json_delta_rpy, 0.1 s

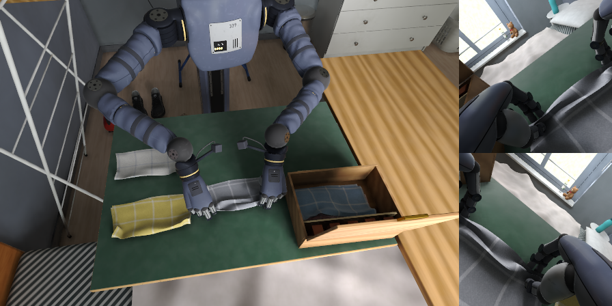R 660 -229 16, 8 12 -99, 100 3 9, 13, tips 15 32 124, 24 61 125, 6 61 125, -10 41 64, -22 39 58. L 683 -59 17, 5 -14 -99, -96 28 -9, 6, tips 15 -37 124, 23 -58 125, 6 -58 125, -10 -41 60, -22 -40 55. Base. Camera 998 -274 799, -55 18 -82, 31 95 0

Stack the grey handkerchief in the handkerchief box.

{"right": {"grip": 0.04}, "left": {"grip": 0.00, "thumb": {"thumb_x": 0.0, "thumb_y": -5.9, "thumb_z": -2.0}, "index": {"index_x": -1.0, "index_y": 3.0, "index_z": -1.0}, "middle": {"middle_x": 0.0, "middle_y": 4.0, "middle_z": -1.0}, "ring": {"ring_x": 0.0, "ring_y": -0.8, "ring_z": -1.1}, "little": {"little_x": 0.7, "little_y": -0.6, "little_z": -1.3}}}
